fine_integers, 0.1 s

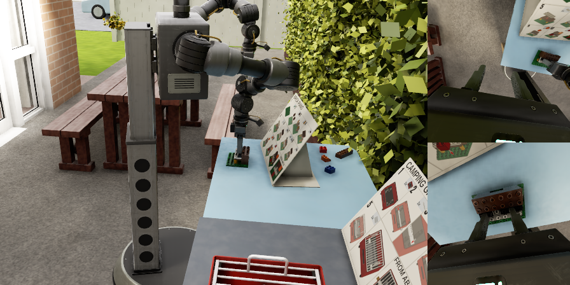R 308 19 61, 0 0 -100, -28 -96 0, 46. L 395 300 318, 0 0 -100, -28 -96 0, 57. Base. Camera -80 -1591 804, 15 90 -40, 99 -15 3
30831,1865,6092,31088,-4438,42,4617,39533,30009,31765,-31090,4462,-61,5657,0,0,0

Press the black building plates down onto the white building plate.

30872,1785,6724,31090,-4432,10,4617,39545,30009,31772,-31248,3169,-59,5657,2,0,5
